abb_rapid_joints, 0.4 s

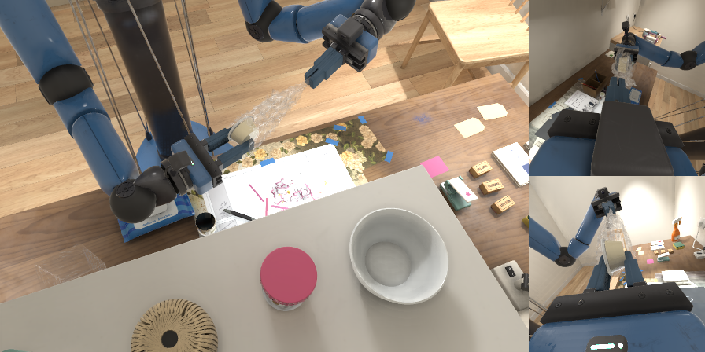R joints -14 22 77 91 -91 106, 495 121 409, -27 96 1, 96 27 -12, 28. L joints 41 12 115 89 -113 -55, 456 274 477, 38 -89 -25, -92 -40 0, 2. Torso joints 803. Camera 890 5 1016, -44 18 -88, 34 94 2
T_ROB_R: MoveAbsJ [-14.3,22.1,76.8,90.8,-91.2,106.0], vmax, fine, tool0;
T_ROB_R: g_MoveTo 28.4;
T_ROB_L: MoveAbsJ [41.4,12.2,115.3,88.9,-113.1,-54.8], vmax, fine, tool0;
T_ROB_L: g_MoveTo 1.5;
Set_torso [803.0];

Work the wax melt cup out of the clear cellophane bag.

T_ROB_R: MoveAbsJ [-9.9,20.4,79.1,90.3,-93.1,106.5], vmax, fine, tool0;
T_ROB_R: g_MoveTo 20.4;
T_ROB_L: MoveAbsJ [43.9,12.7,114.6,89.2,-113.0,-54.8], vmax, fine, tool0;
T_ROB_L: g_MoveTo 0.0;
